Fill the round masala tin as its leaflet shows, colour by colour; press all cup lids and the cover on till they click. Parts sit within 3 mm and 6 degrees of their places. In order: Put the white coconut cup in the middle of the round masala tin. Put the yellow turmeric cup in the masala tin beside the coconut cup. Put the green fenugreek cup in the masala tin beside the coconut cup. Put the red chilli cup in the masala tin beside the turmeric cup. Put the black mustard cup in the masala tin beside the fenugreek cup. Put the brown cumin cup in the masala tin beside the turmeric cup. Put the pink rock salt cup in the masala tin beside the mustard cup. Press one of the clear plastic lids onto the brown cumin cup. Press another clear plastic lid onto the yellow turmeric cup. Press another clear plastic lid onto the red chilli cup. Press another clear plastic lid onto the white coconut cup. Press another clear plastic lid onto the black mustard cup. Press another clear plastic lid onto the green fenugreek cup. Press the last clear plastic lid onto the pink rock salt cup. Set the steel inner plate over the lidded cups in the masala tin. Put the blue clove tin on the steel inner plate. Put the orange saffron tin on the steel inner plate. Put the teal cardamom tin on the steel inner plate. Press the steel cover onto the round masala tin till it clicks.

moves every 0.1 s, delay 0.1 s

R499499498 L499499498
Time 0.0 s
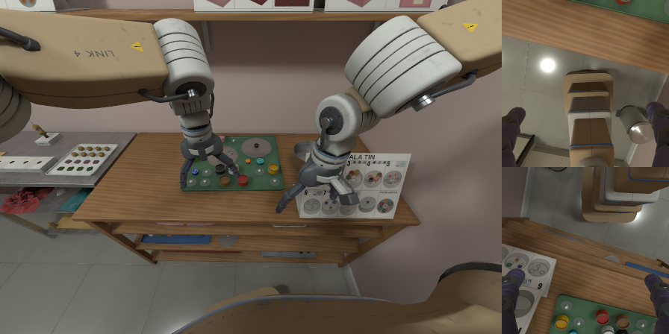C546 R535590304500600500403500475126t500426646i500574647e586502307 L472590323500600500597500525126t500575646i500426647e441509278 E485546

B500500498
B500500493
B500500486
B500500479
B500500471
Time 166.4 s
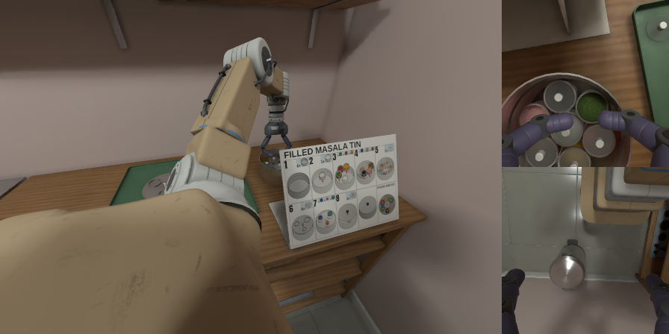C535 R574594191500600500474500596126t500426646i500574647e585517140 L524594396503596473401501490023t500520630i500481630e499509356 E575535

L462498477500518501500
L464498469500518500500
L466498464500518501500
L469499459500517501500
L471500455500516501500e481479481
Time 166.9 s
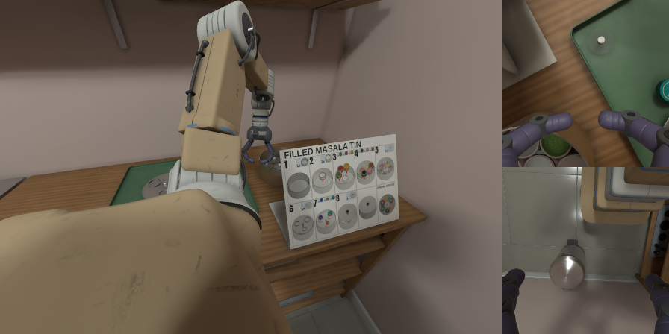C535 R575594191500600500474500597126t500426646i500574647e585517140 L505593382495596474402500522024t500520630i500480630e489497349 E575535

L475503453500515501500e473486486
L479507455499513501500e470495493
L483513462499511501500e472504502
L488518471500508501500e478512509
L493519481500505501500e484517513
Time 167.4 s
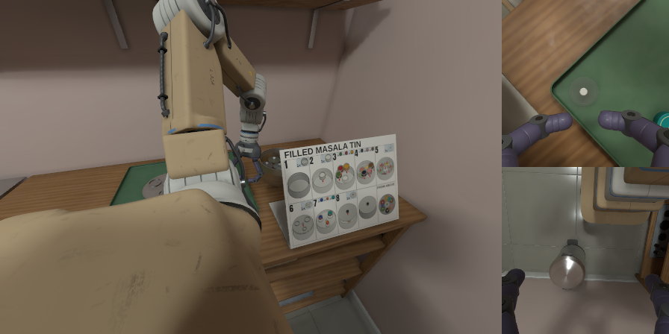C535 R575594191500600500474500597126t500426646i500574647e585517140 L494598360489596476410500544024t500520630i500480630e474491344 E575535

L497516490e490518513
L499508496e496511509
hold
L499499498500501500500
hold
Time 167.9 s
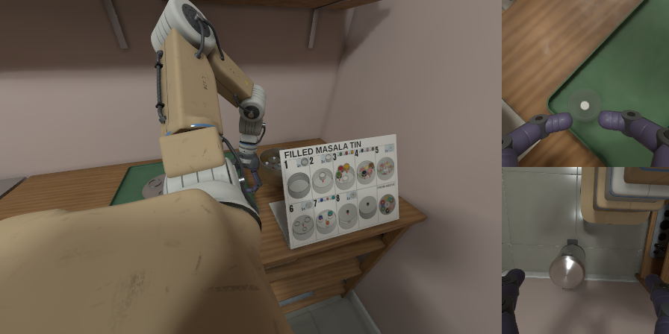C535 R575594191500600500474500596126t500426646i500574647e585517140 L493604357487596476411500546024t500520630i500480630e468497348 E575535

hold
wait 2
L500508499
L501519500
L501529500
L500533500
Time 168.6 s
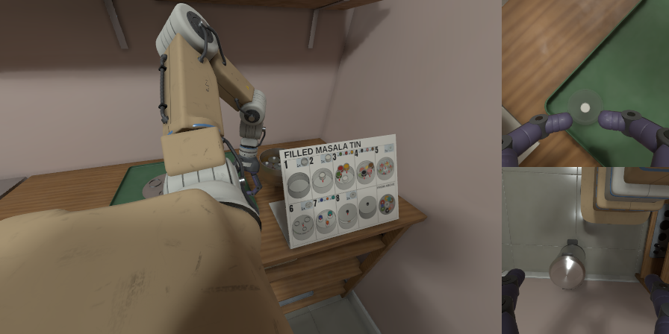C535 R575594191500600500474500596126t500426646i500574647e585517140 L493609357487596476412500547024t500520630i500480630e469500351 E575535

L500528499
L500520499t500499500
L499512499t500497499i500503499
L499506498t500498500i500502500
Lt500498499i500503499
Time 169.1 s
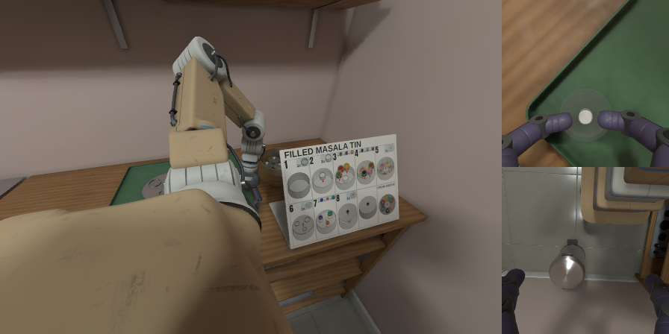C535 R575594191500600500474500596126t500426646i500574647e585517140 L493622357487596475412500547022t500519630i500480630e471510358 E575535

L499500499t500497498i500505498
Lt500495498i500507497
hold
Li500503499
Lt500500501i500500501
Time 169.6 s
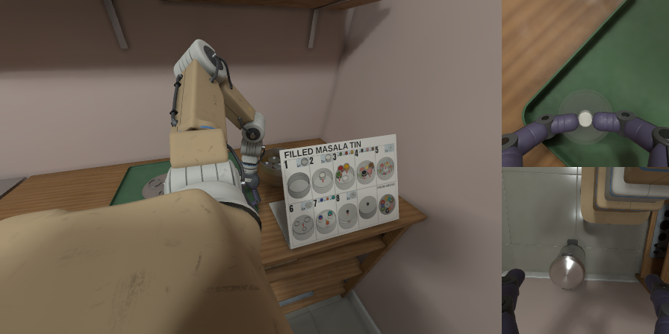C535 R575594191500600500474500597126t500426646i500574647e585517140 L493623357487596476412500547011t500514628i500487628e471511358 E575535

hold
Lt500499501i500501501
hold
Li500502500
L500497498t500498500i500503499
L500487498i500504498
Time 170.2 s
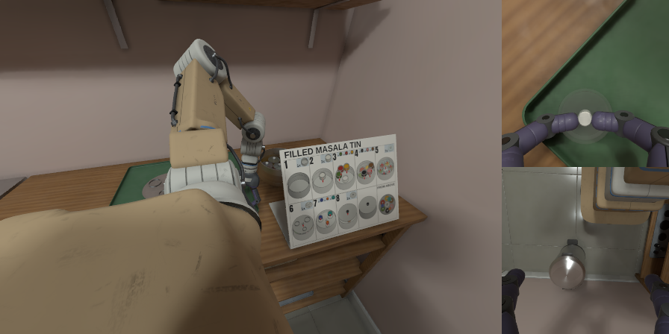C535 R575594191500600500474500597126t500426646i500574647e585517140 L493623357487596476412500547011t500514629i500486629e471511358 E575535

L499473499i500503499
L499459499
L500451501
L504451511500501500500t500497499i500504499e505471479
L509459524499502500500i500505498e513484489
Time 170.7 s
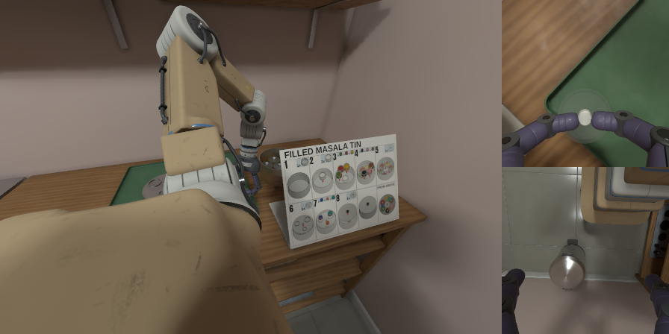C535 R575594191500600500474500596126t500426646i500574647e585517140 L494605358487596477412500547010t500513629i500487629e468500350 E575535

L515471536499504500500t500496498i500506497e523499503
L520482545499505500500
L522492546500505500500i500507497
L524497546501506500500t500496498
L528498545501507500500t500495498
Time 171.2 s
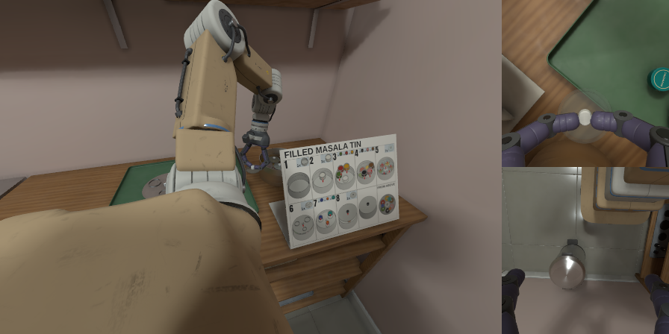C535 R575594191500600500474500596126t500426646i500574647e585517140 L503594379485596476416500554009t500513629i500487629e482497350 E575535

L530499541501508500500
L530499534501508500500
L528500524501508499500
L525500514501507499500
L519499505501506499500
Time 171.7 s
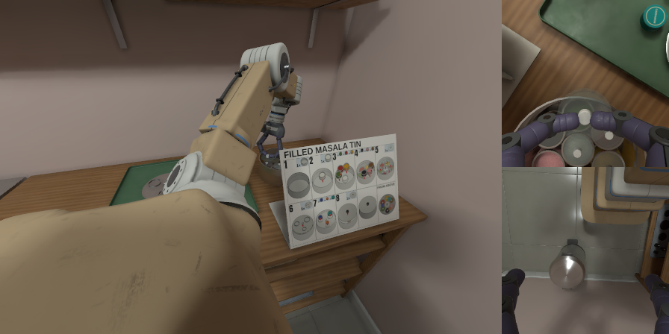C535 R574594191500600500474500596126t500426646i500574647e585517140 L519594397482596479424500565009t500512630i500487630e508510353 E575535

L510498501t500496498
Lt500498499i500504498
Li500503498
L499499498
hold
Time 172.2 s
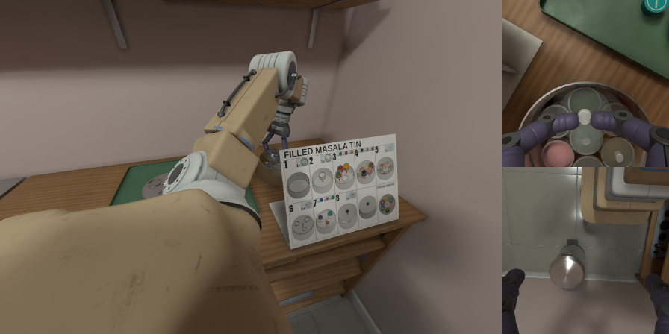C535 R574594191500600500474500596126t500426646i500574647e585517140 L523594398481596480427500568009t500513630i500487630e512513353 E575535

L499500499
L501507499
L502517500
L501527500
L500534499
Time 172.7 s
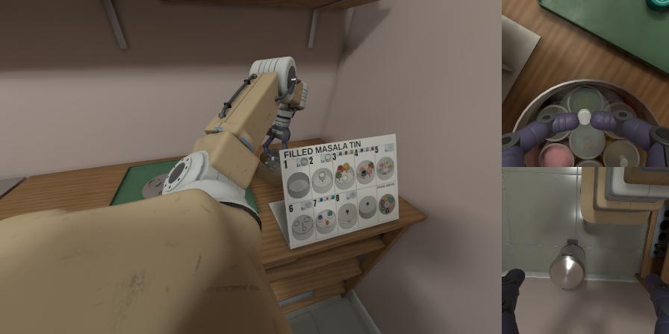C535 R574594191500600500474500597126t500426646i500574647e585517140 L524600399481596480427500568009t500513630i500487630e512516354 E575535

L498531498i500504498
L498524497i500505498
L498516497t500497498i500506497
L499509498i500505498
L499507498t500498499i500504499
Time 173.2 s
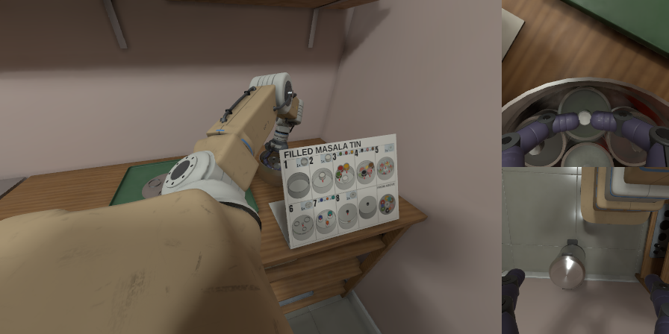C535 R574594191500600500474500596126t500426646i500574647e585517140 L523614398481596480427500568009t500513630i500487630e512524357 E575535

L498509498
L498512498i500504499
L497515497t500497501
Lt500496501i500505500
hold
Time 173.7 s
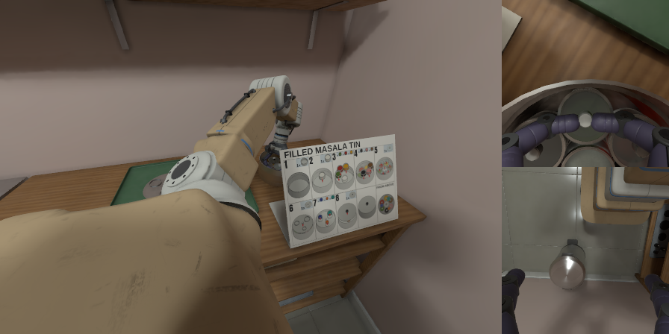C535 R575595192500600500474500597126t500426646i500574647e585517142 L524615399482597481426499568009t500513626i500487627e512526359 E575535

L498508499t500495501i500506500
L498503499i500507500
L499500499
L499499499
L499499499
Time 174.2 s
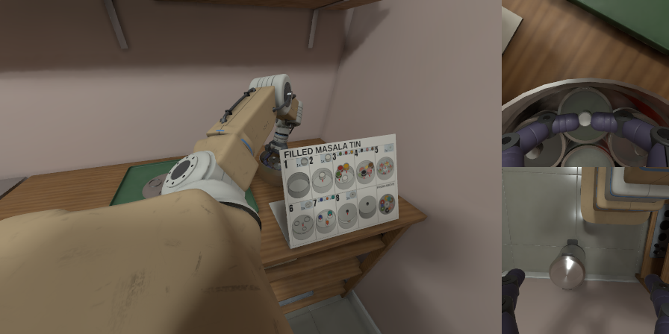C535 R575594191500600500474500597126t500426646i500574647e585517141 L524615399482596480426500568009t500513628i500487629e512525358 E575535

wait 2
Lt500498499i500504498
Lt500500499i500501500
Lt500502500i500498500
Lt500504500i500496500
Lt500506502i500494501
Lt500507502i500493502
Lt500508503i500492503
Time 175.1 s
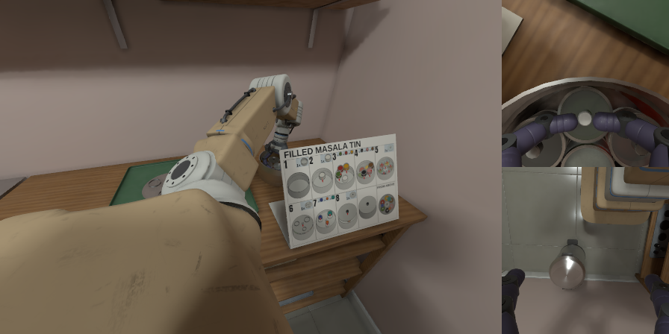C535 R574594191500600500474500596126t500426646i500574647e585517140 L524615398482596480427500568015t500516628i500485628e512525358 E575535

Lt500508503i500492503
hold
Lt500506503i500494503
L498493499t500505503
L498481499i500495503
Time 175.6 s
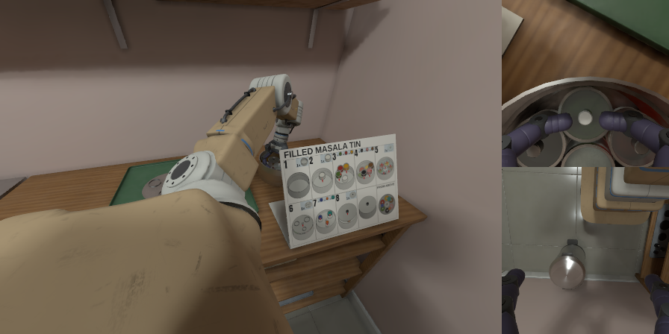C535 R574594191500600500474500596126t500426646i500574647e585517140 L524614398482596480427500568026t500522629i500479630e512525358 E575535

L497466498t500499501i500498501
L495452497t500494498i500505498
L483454497499499501500t500496499i500504499
L465468498498497502500t500497498i500504498
L450483497498495502500t500497498i500505497
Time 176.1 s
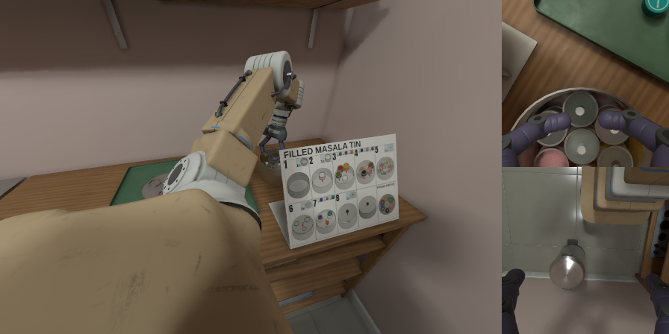C535 R574594191500600500474500596126t500426646i500574647e584517140 L518596398482596480426500567025t500521630i500479631e509514355 E575535

L444493495498495502500t500495498i500507497
L444497493498495502500t500503501i500499501
L444498491498495503500t500503501i500497502
L444498488498495503500t500503501
L445498486498495502500
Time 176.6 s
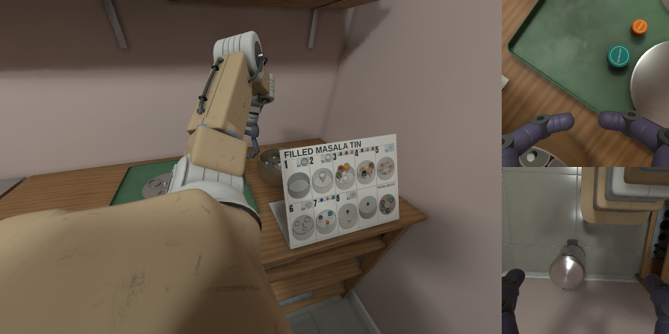C535 R575594191500600500474500596126t500426646i500574647e585517140 L490593395481595474420500560023t500521630i500481630e494506355 E575535

L445499484498495502500e473492497
L445499483498495503500e476492495
L447498481498495503500e477494495
L449498479498495502500e476495494
L448499477498495502500
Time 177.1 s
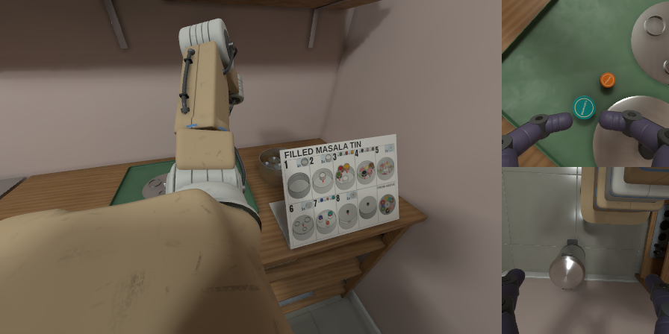C535 R575594191500600500474500597126t500426646i500574647e585517140 L461593387482593469414500551024t500521630i500480630e478501353 E575535

L450498475498496502500
L451498473498496502500
L452498472498495502500
L452498470498495501500
L454499469498495501500
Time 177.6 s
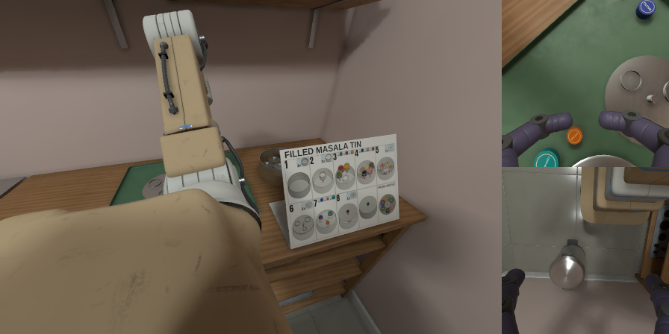C535 R575594191500600500474500597126t500426646i500574647e585517140 L435593373483592464410500543024t500521630i500480630e464499348 E575535

L455499468498495502500
L456498465497495502500
L458498463497495502500
L459498462498495502500
L460499461498495501500
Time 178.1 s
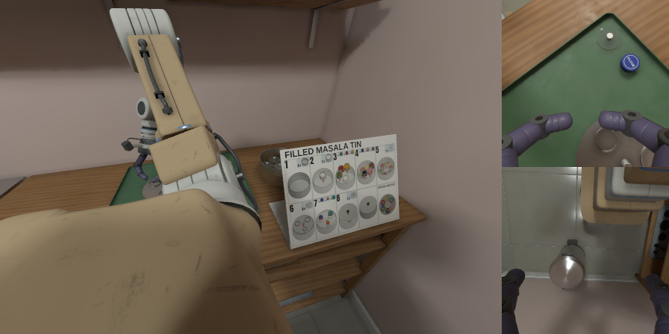C535 R575594191500600500474500596126t500426646i500574647e585517140 L412593355485590458406500534024t500521630i500480630e454498343 E575535

L461499459497495501500
L463500458497495502500
L465503457498495502500
L471509461498496501500
L476517467498497501500
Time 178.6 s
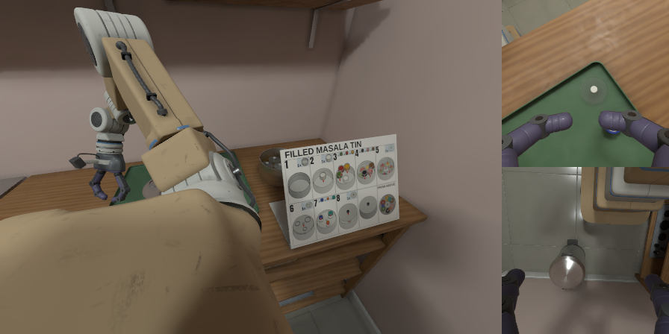C535 R575594191500600500474500596126t500426646i500574647e586517140 L392595333488588453403500525024t500521630i500480630e443500337 E575535

L485520478498498501500
L492519488499499501500
L497513496
L499506498
hold
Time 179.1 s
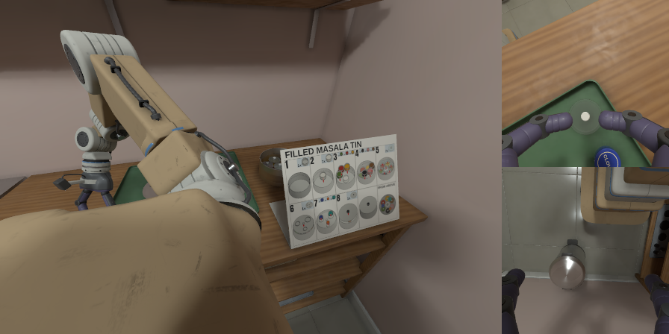C535 R575594191500600500474500596126t500426646i500574647e586517140 L387604325489587451403500522024t500521630i500480630e436506335 E575535

hold
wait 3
L501499500
hold
L500499499
hold
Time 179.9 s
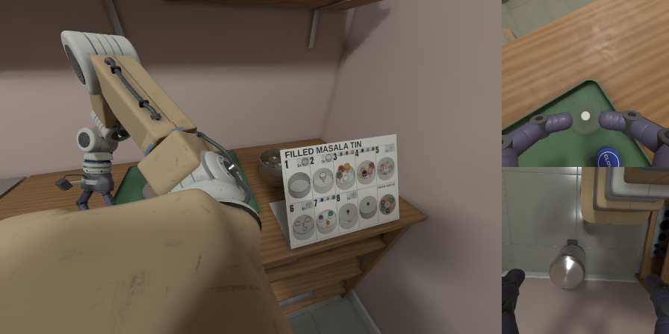C535 R575594191500600500474500596126t500426646i500574647e586517140 L387604325489587451403500523024t500521630i500480630e436506335 E575535

hold
L500509499
L500519498
L500529498
L500533499
L500529499e487522499
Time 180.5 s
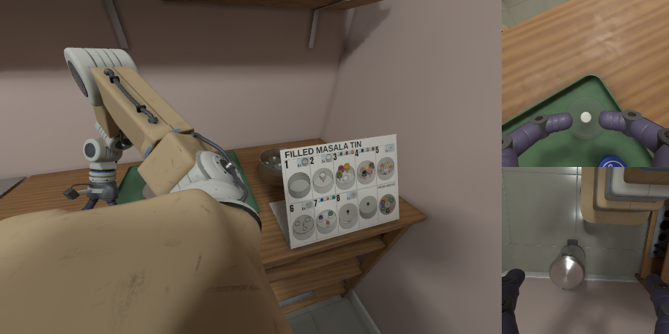C535 R575594191500600500474500596126t500426646i500574647e586517140 L387614325489586451403500522024t500521630i500480630e433511336 E575535

L500520499t500499500e487518495
L500513499t500497500i500503499e490512494
L500507499i500502500
Li500503499
L500500499500500500500t500497499i500505498
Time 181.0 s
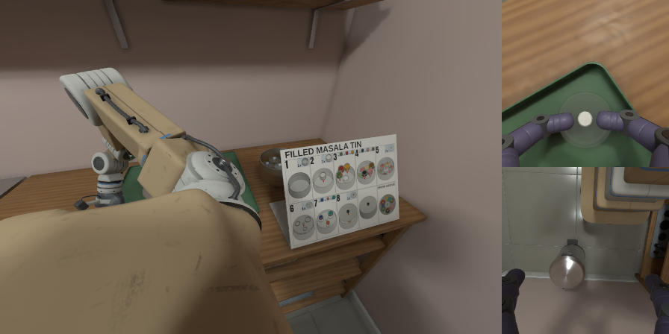C535 R575594191500600500474500597126t500426646i500574647e586517140 L387623325489587451403500522020t500518629i500482630e428520335 E575535

Lt500496498i500507497
L500500499t500496499i500506498
Lt500497499i500505498
Lt500499501i500502501
Li500501501
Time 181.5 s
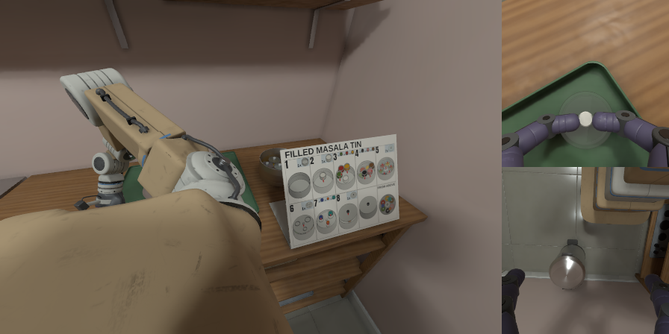C535 R575594191500600500474500596126t500426646i500574647e586517140 L387623325489587451403500522010t500514628i500487628e427520335 E575535

hold
Lt500499501i500502500
Lt500498500i500503499
hold
L500498499t500497499i500505498
L500487499i500505497
L499474499t500498499i500504498
L500459498t500498500i500503499
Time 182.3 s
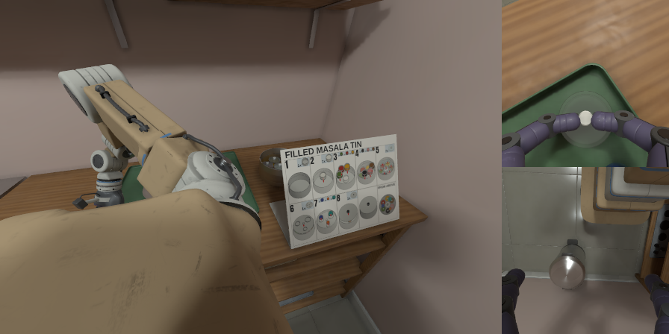C535 R575594191500600500474500596126t500426646i500574647e586517140 L387619325488587451403500522009t500514629i500488629e428518335 E575535

L502450499500499500500
L511449504500497499500
L521457510500495499500t500497498i500505498
L533471516500492499500
L542486520500489499500t500496498i500506497
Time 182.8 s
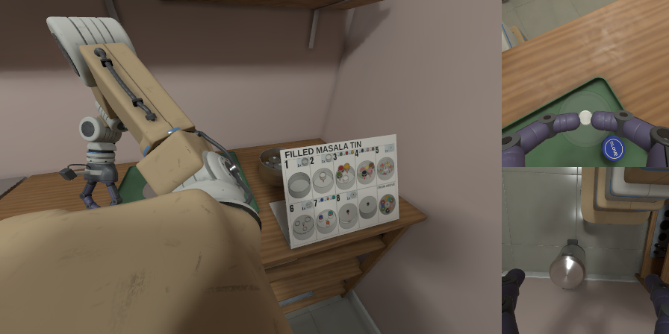C535 R575594191500600500474500597126t500426646i500574647e586517141 L394596329490587451402499518009t500513629i500488629e437502333 E575535

L546495522500488499500t500496498i500507497
L548498523499488499500
L549499524499488499500t500495498
L549500524500488499500
L548500523501488499500
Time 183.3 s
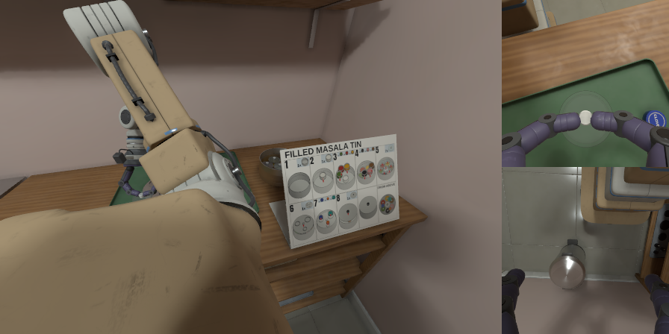C535 R575594191500600500474500596126t500426646i500574647e585517140 L419594341500587450400499498008t500513629i500488630e444498335 E575535

L548499523500488499500
L547499523500488499500
L549499524500487499500
L549499523500487498500
L548500523500488498500
